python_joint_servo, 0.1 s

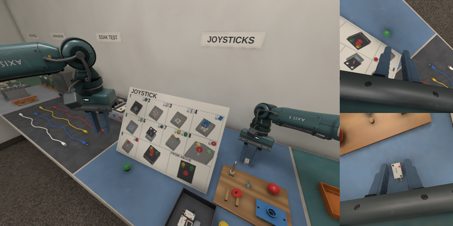R joints 93 46 -111 67 -64 86 -127, 498 -321 21, -28 21 -94, 60 80 0, 30. L joints 120 45 -105 102 -68 94 -130, 442 203 226, 0 1 -100, 9 100 1, 21. Torso joints 343. Base. Camera 119 0 472, 86 0 -51, 0 -100 0
right.servo_j([1.618, 0.805, -1.936, 1.170, -1.114, 1.495, -2.223])
right.gripper.move(0.030)
left.servo_j([2.103, 0.785, -1.825, 1.774, -1.187, 1.632, -2.277])
left.gripper.move(0.021)
torso.move(0.343)
base.move(0.000, 0.000, 0.000)

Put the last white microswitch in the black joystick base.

right.gripper.move(0.013)
